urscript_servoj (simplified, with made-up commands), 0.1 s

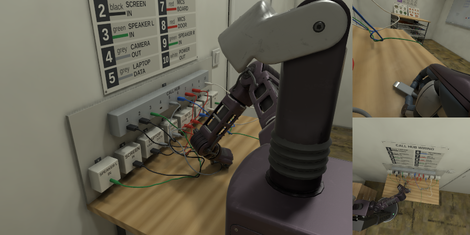R joints -52 121 6 111 -114 77 18, 360 -486 858, 33 -33 -88, -72 -70 -1, 7, tips 14 26 90, 15 53 91, 5 37 56, -8 35 50, -18 34 45. Torso joints 626. Base. Camera 20 311 1422, 51 -77 -40, -84 -53 -5
servoj([-0.9021, 2.1156, 0.1124, 1.9455, -1.9971, 1.3430, 0.3149])
rq_move(234)
set_thumb([0.014, 0.026, 0.090])
set_index([0.015, 0.053, 0.091])
set_middle([0.005, 0.037, 0.056])
set_ring([-0.008, 0.035, 0.050])
set_little([-0.018, 0.034, 0.045])
set_torso([0.626])
set_base([0.000, 0.000, 0.0000])

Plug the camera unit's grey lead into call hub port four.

servoj([-0.9127, 2.1193, 0.1228, 1.9317, -1.9798, 1.3448, 0.3164])
rq_move(241)
set_thumb([0.014, 0.027, 0.089])
set_index([0.015, 0.052, 0.090])
set_middle([0.005, 0.037, 0.057])
set_little([-0.018, 0.033, 0.046])
set_base([0.000, 0.000, 0.0002])
